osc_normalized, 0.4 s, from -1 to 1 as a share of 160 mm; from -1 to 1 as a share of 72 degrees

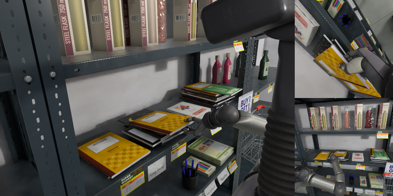R 461 -335 80, 100 -1 8, 8 0 -100, 4, tips 14 39 101, 18 55 105, 3 56 104, -10 56 101. Base. Camera 6 323 459, 68 -66 -32, -71 -70 -5

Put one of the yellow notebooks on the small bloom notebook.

[-0.016, 0.000, 0.250, 0.001, -0.103, -0.001, 1.00, 0.000, 0.000, 0.000, 0.000, 0.000, 0.000, 0.000, 0.000, 0.000, 0.000, 0.000, 0.000, 0.000, 0.000, 0.000]
